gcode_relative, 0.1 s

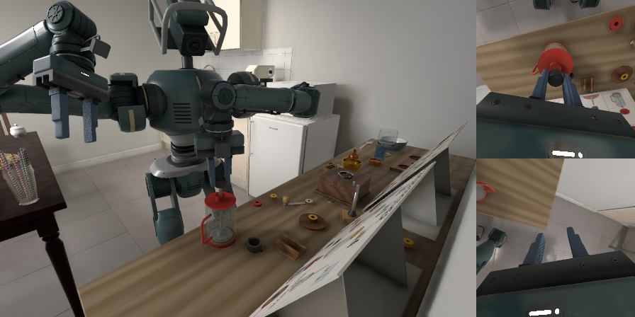R 366 -334 333, 44 -14 -89, 61 -68 41, 42. L 390 -64 181, -2 0 -100, 24 97 0, 27. Base. Camera 864 -291 446, -80 47 -37, 51 86 0

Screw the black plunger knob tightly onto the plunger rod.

T2 G91 G1 X0.4 Y-0.3 Z0.0 A-0.1 B0.0 C-3.8 S0.0
